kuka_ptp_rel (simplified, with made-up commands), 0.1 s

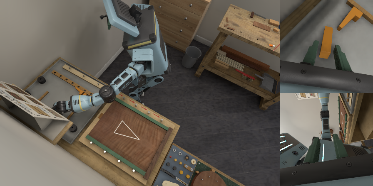R joints 26 50 8 134 134 -62 -143, 329 -177 233, 0 100 0, 0 0 -100, 31. L joints 106 54 -91 44 105 -42 -20, 704 576 46, 64 -4 -77, -6 -100 0, 36. Torso joints 419. Base. Camera 149 1025 1267, -8 -47 -88, -100 0 9

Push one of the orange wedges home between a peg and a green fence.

L: PTP_REL {A1 0.01, A2 0.06, A3 -0.02, A4 0.10, A5 -0.02, A6 0.02, A7 0.05}
L: GRIP(0.4)
